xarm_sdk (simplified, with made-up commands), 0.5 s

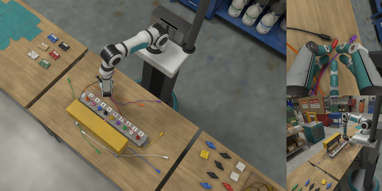R 335 -229 60, -48 -51 -72, -55 81 -21, 26, tips 0 -21 146, 19 -6 146, 12 16 146, -13 18 145, -20 -6 146. Base. Camera 1022 525 1965, -37 -22 -90, -61 79 6
arm.set_servo_cartesian([335.3, -229.0, 59.7, -163.9, -41.8, -157.0])
arm.set_gripper_position(142)
arm.move_thumb(0.0, -21.1, 146.0)
arm.move_index(19.1, -6.2, 145.8)
arm.move_middle(11.8, 16.3, 145.7)
arm.move_ring(-13.2, 18.1, 145.4)
arm.move_little(-19.5, -6.2, 146.0)
base.move(0.0, 0.0, 0.0)

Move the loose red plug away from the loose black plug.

arm.set_servo_cartesian([333.4, -231.5, 54.1, -163.8, -41.5, -157.0])
arm.set_gripper_position(154)
arm.move_thumb(0.0, -22.6, 146.4)
arm.move_index(21.9, -6.9, 146.6)
arm.move_middle(13.2, 18.5, 146.5)
arm.move_ring(-13.7, 18.6, 146.4)
arm.move_little(-20.8, -6.6, 146.9)
base.move(0.1, -0.1, 0.0)
